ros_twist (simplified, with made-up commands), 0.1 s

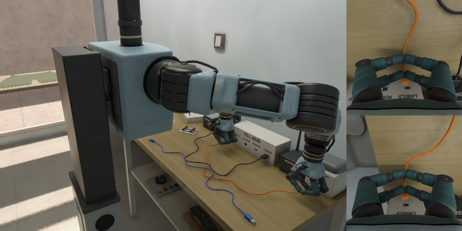R 506 -317 29, -3 1 -100, 0 100 1, 0, tips 19 -6 110, 19 8 110, -19 8 110, -19 -7 110. L 504 87 30, -1 0 -100, 7 100 0, 0, tips 19 5 110, 19 -8 110, -19 -8 109, -19 7 109. Base. Camera -225 -715 602, 46 80 -37, 86 -51 -2

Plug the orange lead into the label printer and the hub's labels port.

right_twist: {linear: {x: 0.000, y: 0.000, z: 0.000}, angular: {x: 0.00, y: 0.00, z: 0.00}}
right_gripper: {position: 0.000}
right_thumb: {thumb_x: 0.000, thumb_y: 0.000, thumb_z: 0.000}
right_index: {index_x: 0.000, index_y: 0.000, index_z: 0.000}
right_middle: {middle_x: 0.000, middle_y: 0.000, middle_z: 0.000}
right_ring: {ring_x: 0.000, ring_y: 0.000, ring_z: 0.000}
left_twist: {linear: {x: 0.000, y: 0.000, z: 0.000}, angular: {x: -0.03, y: -0.06, z: -0.03}}
left_gripper: {position: 0.000}
left_thumb: {thumb_x: 0.000, thumb_y: 0.000, thumb_z: 0.000}
left_index: {index_x: 0.000, index_y: 0.000, index_z: 0.000}
left_middle: {middle_x: 0.000, middle_y: 0.000, middle_z: 0.000}
left_ring: {ring_x: 0.000, ring_y: 0.000, ring_z: 0.000}
cmd_vel: {linear: {x: 0.000, y: 0.000}, angular: {z: 0.00}}
